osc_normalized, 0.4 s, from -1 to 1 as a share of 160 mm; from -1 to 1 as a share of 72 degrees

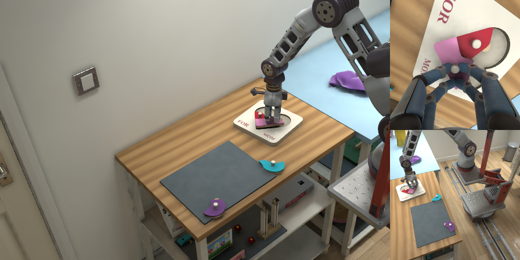R 781 51 876, -1 0 -100, 60 -80 -1, 9, tips 18 -12 146, 18 13 146, -18 5 145, -18 -5 145. Base. Camera -296 1159 2113, 64 -43 -64, -61 -79 -8

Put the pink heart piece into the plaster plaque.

[-0.003, 0.000, -0.050, 0.005, 0.002, 0.001, 1.00, 0.000, 0.000, 0.000, 0.000, 0.000, 0.000, 0.000, 0.000, 0.000, 0.000, 0.000, 0.000, 0.000, 0.000, 0.000]
